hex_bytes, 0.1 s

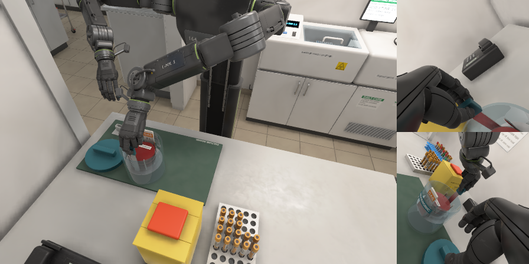R -280 485 647, 6 98 -20, 26 -21 -94, 42, tips 13 12 104, 17 67 106, 3 67 105, -11 67 103, -23 69 92. L -192 520 428, -6 99 -16, 21 17 96, 5, tips 13 -31 104, 20 -48 106, 6 -49 106, -9 -36 47, -18 -35 43. Base. Camera 711, 1 72 69, 100 -2 0

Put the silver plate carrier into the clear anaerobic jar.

7FD7FD8008008008007A88008008008008008008008008008008008008008008007FE8288438857F27FAFFF800800800800800800800800800800800800800800800800800800
